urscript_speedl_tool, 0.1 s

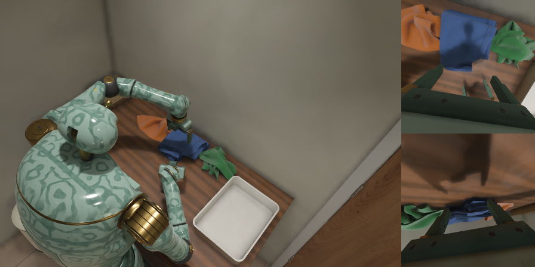R -6 1187 815, 8 70 71, -100 2 9, 85. L 10 1064 921, 7 99 8, 78 0 -62, 110. Base. Camera 1249, 8 75 66, 99 -10 0

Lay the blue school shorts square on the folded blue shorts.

speedl(in_tool([0.012, -0.051, -0.031, -0.43, 0.10, -0.44]), a=5) # right
rq_move(47) # right
speedl(in_tool([0.000, 0.000, 0.000, 0.00, 0.00, 0.00]), a=5) # left
rq_move(1) # left
set_base([0.000, 0.000, 0.00])
